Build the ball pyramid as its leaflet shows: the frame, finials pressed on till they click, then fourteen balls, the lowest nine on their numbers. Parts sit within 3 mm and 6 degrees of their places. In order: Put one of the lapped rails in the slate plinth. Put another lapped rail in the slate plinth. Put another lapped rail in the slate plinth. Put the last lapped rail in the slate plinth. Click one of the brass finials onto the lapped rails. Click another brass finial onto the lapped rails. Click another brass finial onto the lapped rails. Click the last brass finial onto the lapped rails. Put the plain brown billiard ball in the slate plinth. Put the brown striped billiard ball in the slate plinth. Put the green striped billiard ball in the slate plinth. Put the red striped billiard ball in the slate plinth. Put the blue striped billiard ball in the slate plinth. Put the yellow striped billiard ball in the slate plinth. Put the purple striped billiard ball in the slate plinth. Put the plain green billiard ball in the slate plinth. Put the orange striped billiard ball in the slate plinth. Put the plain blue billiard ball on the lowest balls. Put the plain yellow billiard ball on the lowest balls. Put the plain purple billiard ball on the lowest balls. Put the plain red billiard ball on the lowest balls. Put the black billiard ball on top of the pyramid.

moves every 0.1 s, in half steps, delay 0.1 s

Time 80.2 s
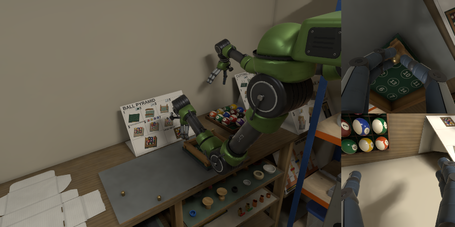C525 R569615600465594499422470445126t500425646i512574647m488574647e617575517 L509661511500600500526500597008t500512645i512489646m488486647e543637423

L499508502491500507500
L500514500493500508500
L500516500
L501520498
L501522498
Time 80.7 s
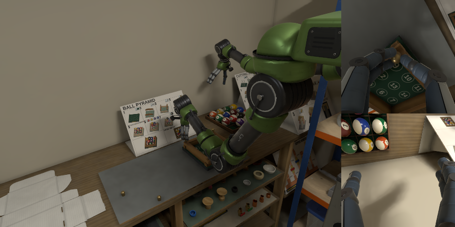C525 R569615601465594499422470445126t500425646i512574647m488574647e617575517 L508663512496600496526505596008t500512645i512489646m488486647e544637424

L501522498
L501522498
L501522496t500492497i500505498m500509497
L501518496t500490496i500506498m500511496
L501504496t500487495i500509497m500513495
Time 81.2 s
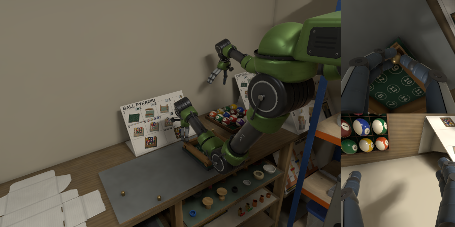C525 R569614600465594499422470445126t500425646i512574647m488574647e617575517 L508666512495600497526504596007t500511645i512489646m488486646e544637424

L501490496t500485493i500510496m500512496
L501488496m500513496
hold
Lt500487495i500508497m500511496
Lt500487494i500508497m500512495
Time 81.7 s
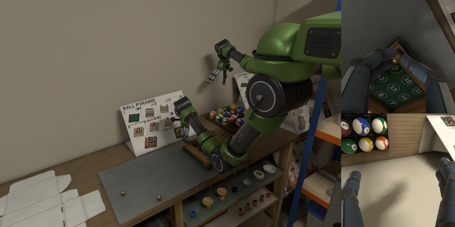C525 R569615601465594499422470445126t500425646i512574647m488574647e617575517 L508665512496600496526505596006t500511644i512490645m488486647e544637424

Li500507497
Lt500491496i500505498m500508497
L501496498t500497499i500501500m500502500
Lt500501500i500499500m500499500
Lt500502500i500498500m500497500
L500496496t500503500i500496500m500496500
